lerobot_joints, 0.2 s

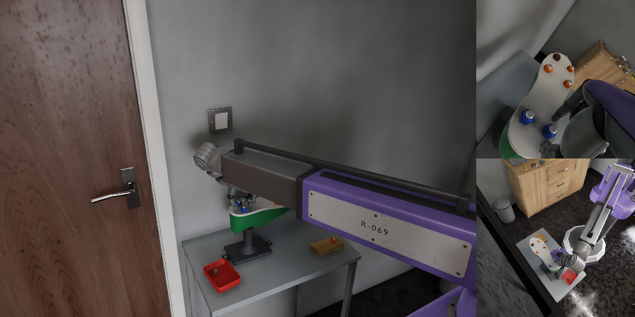R joints -19 86 214 -33 -102 112, 708 117 209, -1 1 -100, -10 -100 -1, 12, tips 15 24 122, 15 70 123, 7 34 79, -9 30 72, -18 31 65. Torso joints 694. Base. Camera -53 488 755, 83 -39 -41, -43 -90 -2
{"j1.pos": -19.1, "j2.pos": 86.4, "j3.pos": 214.4, "j4.pos": -33.3, "j5.pos": -101.8, "j6.pos": 112.1, "grip.pos": 13, "thumb_x.pos": 14.8, "thumb_y.pos": 24.4, "thumb_z.pos": 122.0, "index_x.pos": 15.5, "index_y.pos": 69.8, "index_z.pos": 123.1, "middle_x.pos": 6.9, "middle_y.pos": 33.8, "middle_z.pos": 79.1, "ring_x.pos": -8.5, "ring_y.pos": 29.9, "ring_z.pos": 71.9, "little_x.pos": -17.9, "little_y.pos": 31.1, "little_z.pos": 64.6, "t1.pos": 694.4, "forward.pos": 0.0, "left.pos": 0.0, "turn_left.pos": 0.0}

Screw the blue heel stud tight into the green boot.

{"j1.pos": -19.4, "j2.pos": 86.3, "j3.pos": 161.0, "j4.pos": -36.8, "j5.pos": -85.9, "j6.pos": 90.5, "grip.pos": 15, "thumb_x.pos": 15.3, "thumb_y.pos": 24.0, "thumb_z.pos": 121.7, "index_x.pos": 15.5, "index_y.pos": 70.7, "index_z.pos": 123.1, "middle_x.pos": 6.9, "middle_y.pos": 34.7, "middle_z.pos": 81.6, "ring_x.pos": -8.5, "ring_y.pos": 30.9, "ring_z.pos": 74.9, "little_x.pos": -17.6, "little_y.pos": 32.3, "little_z.pos": 67.2, "t1.pos": 694.4, "forward.pos": 0.1, "left.pos": -0.1, "turn_left.pos": 0.0}
